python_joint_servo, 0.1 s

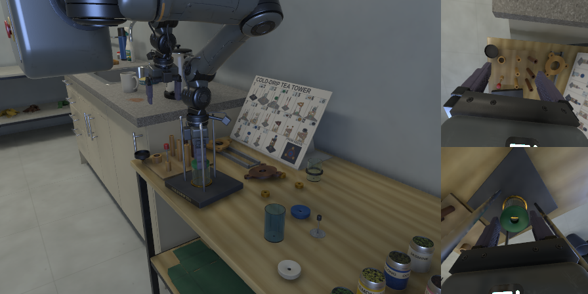R joints 87 7 -124 104 -57 -11 27, 343 -26 862, 0 0 -100, -37 -93 0, 64. L joints 114 36 -131 130 -70 -3 82, 355 248 1008, 1 21 -98, 100 -9 0, 94. Torso joints 499. Base. Camera -133 -895 1312, 50 78 -38, 84 -55 -2
right.servo_j([1.517, 0.114, -2.170, 1.820, -0.995, -0.197, 0.479])
right.gripper.move(0.064)
left.servo_j([1.987, 0.631, -2.285, 2.266, -1.219, -0.044, 1.423])
left.gripper.move(0.094)
torso.move(0.499)
base.move(0.000, 0.000, 0.000)

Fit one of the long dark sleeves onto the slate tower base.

right.servo_j([1.524, 0.116, -2.164, 1.828, -1.002, -0.193, 0.484])
right.gripper.move(0.072)
left.servo_j([1.983, 0.649, -2.284, 2.255, -1.202, -0.040, 1.396])
left.gripper.move(0.054)
